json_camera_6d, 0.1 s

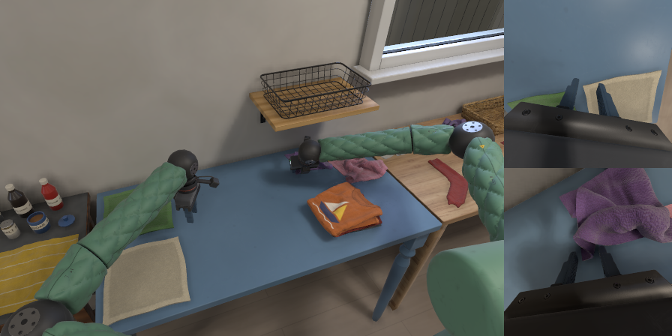R 204 7 1414, -6 32 95, 99 -9 9, 40. L -196 152 1076, 1 77 63, -14 63 -76, 34. Base. Camera 1714, -1 -77 -64
{"right": {"position": [0.204, 0.007, 1.414], "rotation": [-0.112, -0.944, 0.312, 0.992, -0.089, 0.088], "gripper": 0.040}, "left": {"position": [-0.196, 0.152, 1.076], "rotation": [0.991, 0.077, -0.113, -0.136, 0.630, -0.764], "gripper": 0.034}, "base": [0.000, 0.000, 0.000]}

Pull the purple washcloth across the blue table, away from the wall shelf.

{"right": {"position": [0.204, 0.008, 1.421], "rotation": [-0.112, -0.944, 0.311, 0.992, -0.088, 0.090], "gripper": 0.040}, "left": {"position": [-0.196, 0.152, 1.076], "rotation": [0.991, 0.077, -0.113, -0.136, 0.630, -0.764], "gripper": 0.034}, "base": [0.000, 0.000, 0.000]}
